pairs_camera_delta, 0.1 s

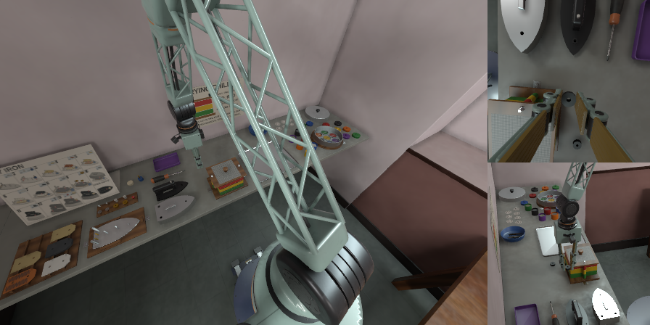R -253 1 916, 0 66 75, -42 -69 59, 28. Base. Head -28 49. Camera 838, 0 -66 -75

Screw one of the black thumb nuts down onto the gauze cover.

position x=+14 y=+2 z=-17 rotation rx=-0.5 ry=-12.7 rz=-15.1 grip=-10 | head pan=+0.1 tilt=-0.1
